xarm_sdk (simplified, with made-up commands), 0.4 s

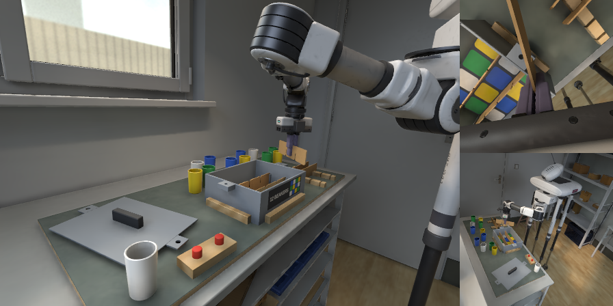R 548 -171 149, 0 0 -100, -78 -62 0, 2. Base. Camera 423 621 315, 40 -89 -22, -91 -42 4
arm.set_servo_cartesian([548.2, -171.1, 149.3, 179.9, -0.2, -51.7])
arm.set_gripper_position(14)
base.move(0.0, 0.0, 0.0)

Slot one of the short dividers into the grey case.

arm.set_servo_cartesian([586.0, -124.2, 150.8, 179.8, -0.1, -34.8])
arm.set_gripper_position(0)
